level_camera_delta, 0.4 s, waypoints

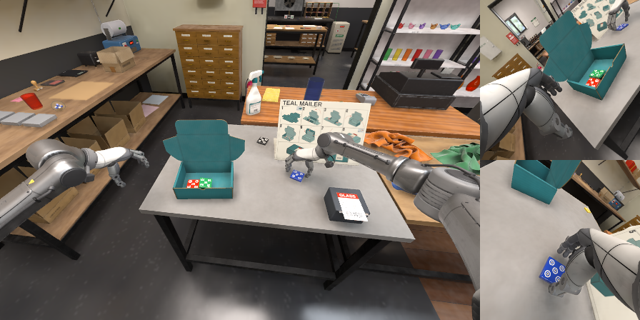R 267 630 602, -2 100 1, -86 -3 52, 71, tips 12 8 134, 25 94 136, 6 94 136, -11 95 131. L -379 492 461, 9 98 15, -48 17 -86, 83, tips 10 -1 134, 25 -100 136, 7 -100 136, -11 -101 132. Base. Head 3 42. Camera 663, 0 68 74, 100 0 0

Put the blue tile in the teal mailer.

R500520500500500500476t501503501i500482500m500482500r500483500 L500500500500500500501t500500500i500500500m500500500r500501500 B500500500
